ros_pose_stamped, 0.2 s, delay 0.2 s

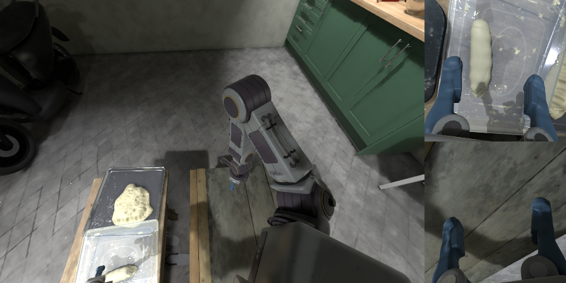R 200 -309 157, 0 0 -100, 0 -100 0, 72. L 475 236 148, 43 14 -89, 54 -83 14, 66. Base. Camera 192 -62 835, 25 -48 -84, -89 -46 0
right_pose: {position: {x: 0.1996, y: -0.3092, z: 0.1571}, orientation: {x: -1.000, y: 0.000, z: 0.000, w: 0.000}}
right_gripper: {position: 0.0720}
left_pose: {position: {x: 0.4746, y: 0.2363, z: 0.1484}, orientation: {x: 0.927, y: 0.292, z: 0.234, w: 0.000}}
left_gripper: {position: 0.0660}
base: {forward: 0.0000, left: 0.0000, turn_left: 0.000}

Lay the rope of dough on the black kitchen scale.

right_pose: {position: {x: 0.1996, y: -0.3092, z: 0.1162}, orientation: {x: -1.000, y: 0.000, z: 0.000, w: 0.000}}
left_pose: {position: {x: 0.4745, y: 0.2363, z: 0.1068}, orientation: {x: 0.927, y: 0.292, z: 0.234, w: 0.000}}
base: {forward: -0.0001, left: 0.0000, turn_left: -0.001}
